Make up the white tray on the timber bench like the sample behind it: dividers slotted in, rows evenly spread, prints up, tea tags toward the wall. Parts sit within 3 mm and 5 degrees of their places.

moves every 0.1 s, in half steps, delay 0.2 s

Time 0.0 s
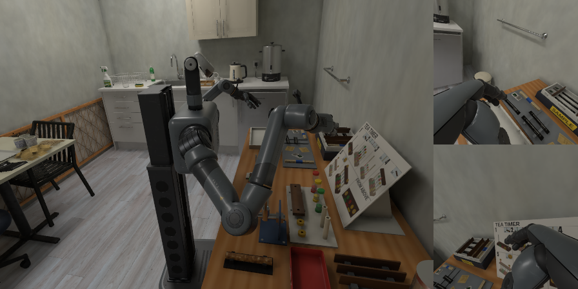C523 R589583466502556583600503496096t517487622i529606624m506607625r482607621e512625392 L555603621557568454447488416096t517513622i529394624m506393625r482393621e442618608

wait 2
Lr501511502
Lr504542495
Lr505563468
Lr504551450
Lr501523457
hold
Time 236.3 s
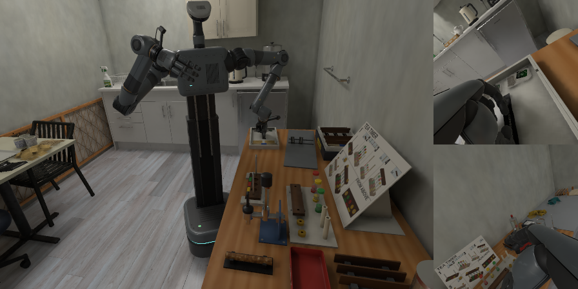C523 R479529493580556524527503404096t517487622i529606623m506607625r482607621e385570545 L572663641500600500508500400007t517471607i525437608m506456575r487460567e598541652

hold
Lt500500501
Lt500499500i500501500m500500499
L499502498t500497499i500503499m500500497r500500497
L498502496500502500500
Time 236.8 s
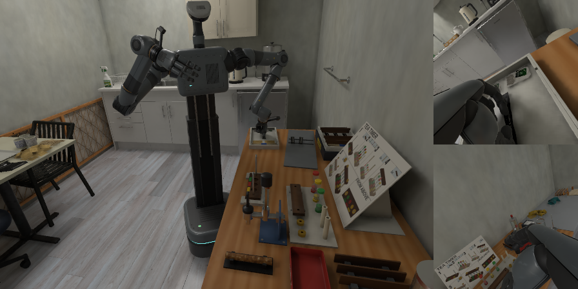C523 R479529493580556524527503404096t517487622i529606623m506607625r482607621e385570545 L572663640500600500508500400007t518471607i525437608m506456575r487460567e598541652

L498500494t500497499m500500497r500500497
L496500495500504500500t500499500i500501500m500500497r500500497
Li500500501m500500497r500500497
Lt500501501m500500497r500499498
Lm500500499r500499500
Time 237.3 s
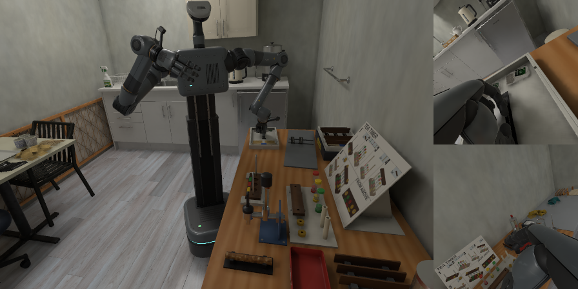C523 R479529493580556524527503404096t517487622i529606623m506607625r482607621e385570545 L571663639500600500506500400002t518467606i525440607m506456570r487460562e598542653

Lm500500501r500500501
Lm500500502r500500502
Lm500500503r500500502
Lr500500502
L501502497500498500500m500500502
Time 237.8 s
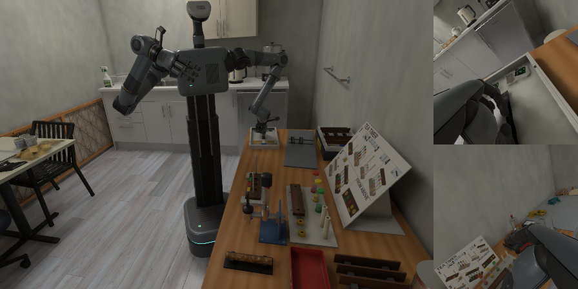C523 R479529493580556524527503404096t517487622i529606623m506607625r482607621e385570545 L571663639500600500506500400003t518468607i525440608m506456571r487459563e598542653

L499502494r500500502
L499502492
L499502494m500500501
hold
hold
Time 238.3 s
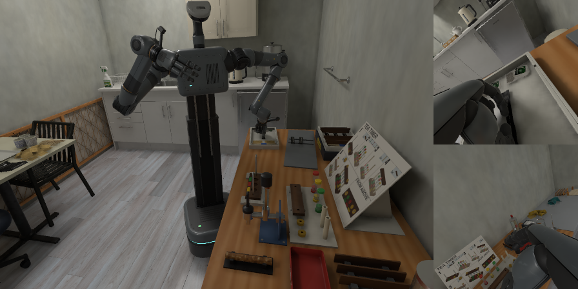C523 R479529493580556524527503404096t517487622i529606623m506607625r482607621e385570545 L571663638500600500507500400003t518468607i525440608m506456573r487459565e598543652

hold
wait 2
L499502498
hold
L499500498
hold
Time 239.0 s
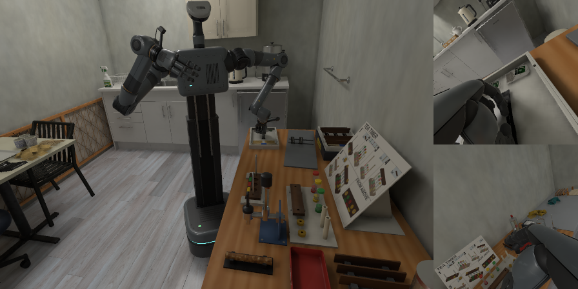C523 R479529493580556524527503404096t517487622i529606623m506607625r482607621e385570545 L571663638500600500507500400003t518467607i525440608m506456573r487459565e598543652

L499498498
L500496500
L500492500
L500486500
L498476501t499502501i500497501m500500502r500501502
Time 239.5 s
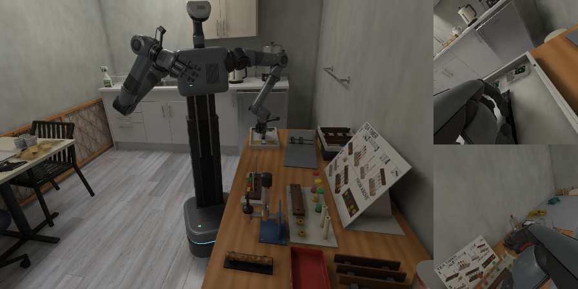C523 R479529493580556524527503404096t517487622i529606623m506607625r482607621e385570545 L571662638500600500507500400003t518468607i525440608m506456573r487459565e598542652

L500468500
L500464500t500502500m500500501
L500468500i500499500
L498480501
hold
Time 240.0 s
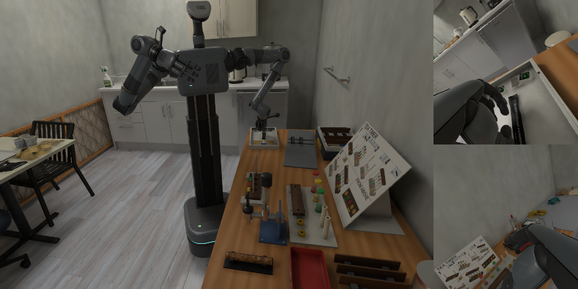C523 R479529493580556524527503404096t517487622i529606623m506607625r482607621e385570545 L571655638500600500507500400007t517470608i525437609m506456575r487460567e601532647

hold
hold
hold
hold
hold
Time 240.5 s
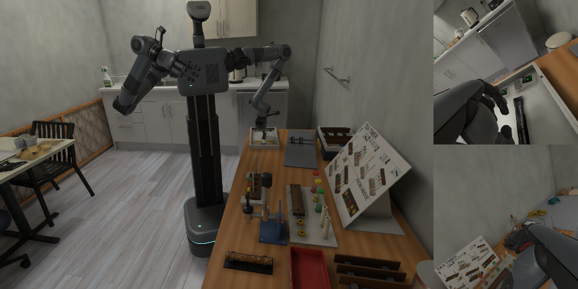C523 R479529493580556524527503404096t517487622i529606623m506607625r482607621e385570545 L570653638500600500507500400007t517470607i525437609m506456575r487460567e601531647

hold
hold
hold
L512508502500510500500t500501500i500499500
L522518501500520500500t500507502i501494500
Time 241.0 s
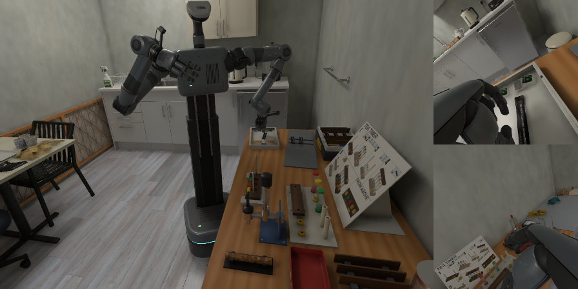C523 R479529493580556524527503404096t517487622i529606623m506607625r482607621e385570545 L570653638500600500507500400007t517470607i525437609m506456575r487460567e601531647

L524524501500522500500t500512501i501488500
L525524502499522498500t500510500i501490500
L522524501499520498500
L519526503500518500500
L512524502t500501500
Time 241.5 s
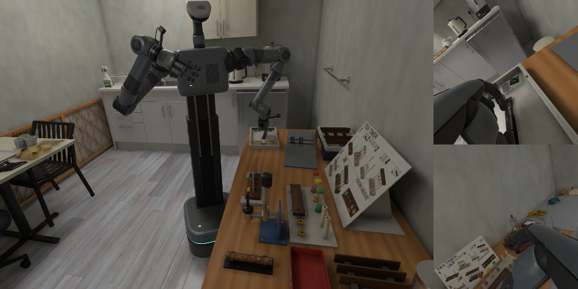C523 R479529493580556524527503404096t517487622i529606623m506607625r482607621e385570545 L576658638500600500489500401023t517481608i526426609m506456575r487460567e600537650

L502520499
L496512502
L493504503
L490502502500494500500
L492502501500488500500
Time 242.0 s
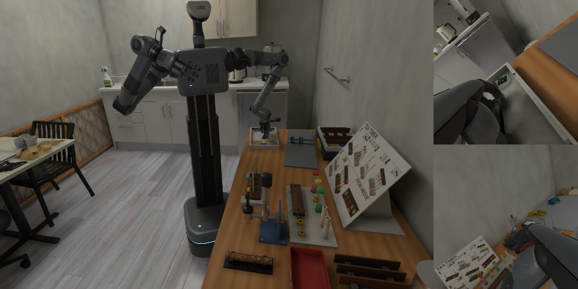C523 R479529493580556524527503404096t517487622i529606623m506607625r482607621e385570545 L578663638500600500483500401025t517482608i527426608m506456575r487460567e599542651

L494502501500486500500
L494502501500486500500i500499501
L494502501500486500500
L494500501498486501500
L496502500498490501500
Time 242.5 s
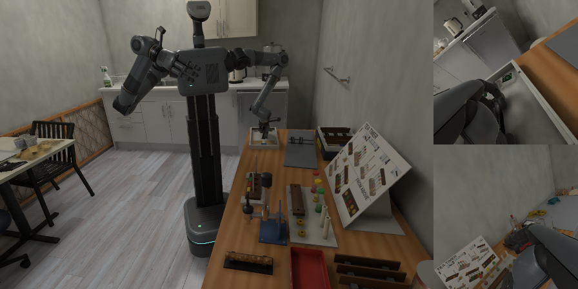C523 R479529493580556524527503404096t517487622i529606623m506607625r482607621e385570545 L576663639501600500493500400025t518482608i527426608m506456575r487460567e599542651

hold
L498502501i500498501
hold
L498500501
L500492500
L501486502501500502500
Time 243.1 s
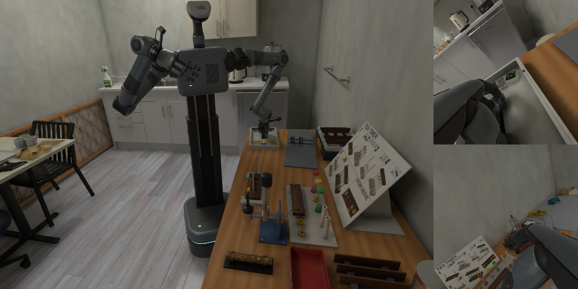C523 R479529493580556524527503404096t517487622i529606623m506607625r482607621e385570545 L575663638501600500499500400025t517482608i527425609m506456575r487460567e599541651

L492486506
L480492509500502500500i500501500
L477500512500504500500
L481508510
L488512507e490518517
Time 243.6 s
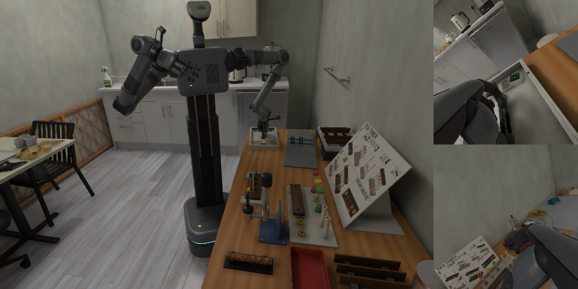C523 R479529493580556524527503404096t517487622i529606623m506607625r482607621e385570545 L573661640500600500498500400026t517483608i527424609m506456575r487460567e599540651

L496514502
hold
hold
hold
hold
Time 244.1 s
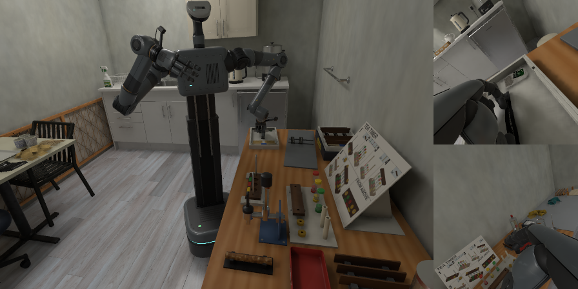C523 R478529493580555524527503404096t517487622i529606623m506607625r482607621e385570545 L571663641500600500497500400025t517482608i527425609m506456575r487460567e597543654

hold
hold
hold
hold
L502506499i500499501
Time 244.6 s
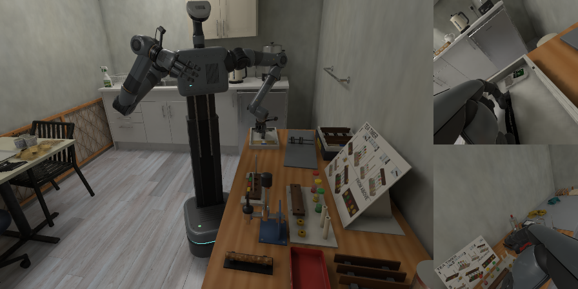C523 R478529493580555524527503404096t517487622i529606623m506607625r482607621e385570545 L571663641500600500497500400025t517482608i527425609m506456575r487460567e597543654

L503506497
L502506495
L501506493499498503500
L501506491499496503500
L500506489498496501500t500502501
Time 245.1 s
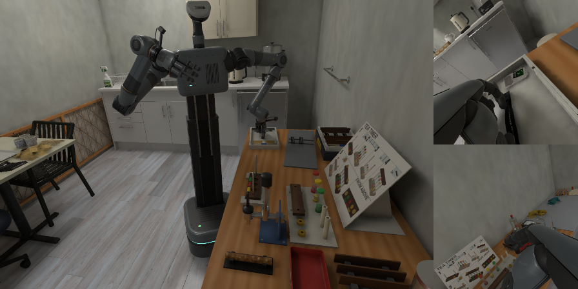C523 R478529493580555524527503404096t517487622i529606623m506607625r482607621e385570545 L571663641500600500497500400024t517482607i527425608m506456575r487460567e598543654

L500506489
L500506489498496501500i500500502
L497506488
L497506488498496501500i500501502
hold
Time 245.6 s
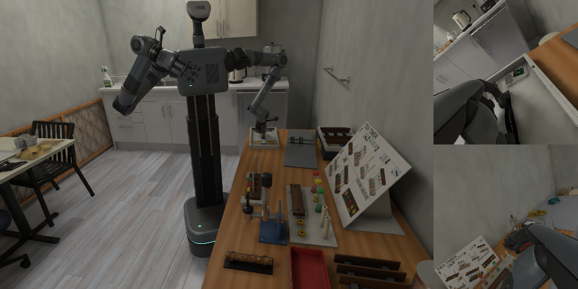C523 R478529493580555524527503404096t517487622i529606623m506607625r482607621e385570545 L571663640500600500501500400026t517482608i527423609m506456575r487460567e598543653

Li500502501
Li500503501
hold
Lt499501500
hold
